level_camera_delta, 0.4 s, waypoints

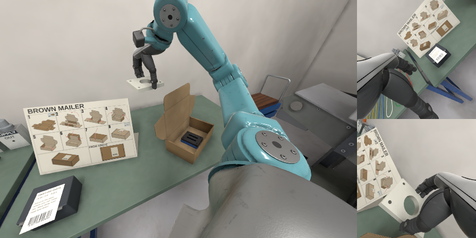R -111 132 417, -6 99 14, -70 -14 70, 69, tips 15 6 125, 21 89 126, 4 90 125. L -391 227 -131, -10 99 2, 38 6 -92, 96, tips 15 13 122, 21 -104 125, 4 -106 125. Base. Head -60 36. Camera 1320, 0 58 81, 100 0 0

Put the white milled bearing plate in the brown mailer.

R500500501500500500485t502539493i499472497m500485498 L500500501500500500500t500500501i500498499m500500500 B462393493
